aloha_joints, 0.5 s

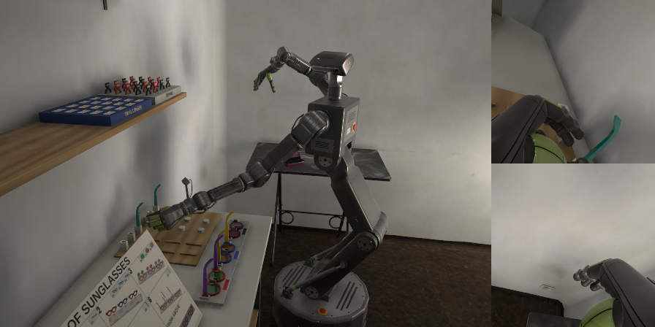R joints 118 43 -77 100 -95 97 -124, 481 -178 452, 0 0 -100, 100 0 0, 96, tips 15 -12 123, 21 106 124, 4 106 125, -13 107 122, -28 104 102. L joints 39 20 75 52 17 -13 27, 483 780 75, 89 34 -31, 35 -94 0, 21, tips 15 -29 125, 24 -65 125, 6 -65 125, -10 -40 66, -22 -39 60. Torso joints 454. Base. Camera -492 1716 782, 47 -81 -34, -86 -50 1
[0.685, 0.357, 1.310, 0.912, 0.301, -0.223, 0.465, 0.22, 0.015, -0.029, 0.125, 0.024, -0.065, 0.125, 0.006, -0.065, 0.125, -0.010, -0.040, 0.066, -0.022, -0.039, 0.060, 2.064, 0.759, -1.352, 1.752, -1.660, 1.702, -2.166, 1.00, 0.015, -0.012, 0.123, 0.021, 0.106, 0.124, 0.004, 0.106, 0.125, -0.013, 0.107, 0.122, -0.028, 0.104, 0.102, 0.454, 0.000, 0.000, 0.000]

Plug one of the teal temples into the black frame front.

[0.727, 0.500, 1.184, 0.579, 0.374, -0.026, 0.477, 0.22, 0.015, -0.029, 0.124, 0.023, -0.064, 0.125, 0.006, -0.065, 0.125, -0.010, -0.040, 0.066, -0.022, -0.040, 0.059, 2.064, 0.761, -1.352, 1.753, -1.659, 1.702, -2.167, 1.00, 0.015, -0.012, 0.123, 0.021, 0.106, 0.124, 0.004, 0.106, 0.125, -0.013, 0.107, 0.122, -0.028, 0.104, 0.102, 0.454, 0.000, 0.000, 0.000]
